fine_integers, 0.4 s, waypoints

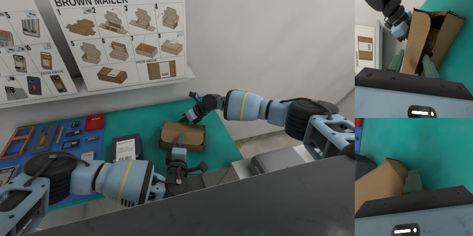R 580 -141 44, 25 59 -77, 56 -73 -38, 0. L 423 -105 115, 90 -33 -27, -26 8 -96, 47. Base. Head -13 49. Camera 121 -18 616, 64 -15 -75, -22 -97 0
57951,-14069,4392,-24493,-6728,-5736,0,42313,-10480,11527,-11980,16915,-12909,4680,0,0,0,-2256,8501

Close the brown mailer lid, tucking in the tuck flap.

58119,-15742,5566,-24535,-6629,-5790,109,45077,-11372,11085,-11954,16818,-12979,3680,0,6,1,-2258,8495
